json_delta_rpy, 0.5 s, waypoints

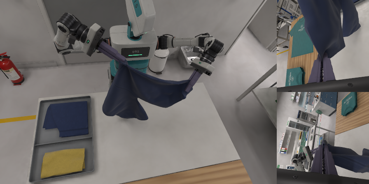R 504 -157 662, 48 79 -38, -2 -42 -91, 3. L 571 194 474, 46 -52 -72, -86 -5 -51, 3. Base. Camera 1019 -243 1194, -53 20 -83, 19 98 11

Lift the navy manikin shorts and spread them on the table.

{"right": {"position": {"x": -2.8, "y": -0.7, "z": 1.4}, "rotation": {"roll": 1.8, "pitch": 2.2, "yaw": -0.4}, "grip": 0.00}, "left": {"position": {"x": 21.8, "y": -54.9, "z": -68.0}, "rotation": {"roll": -10.8, "pitch": 12.8, "yaw": 3.5}, "grip": 0.04}}
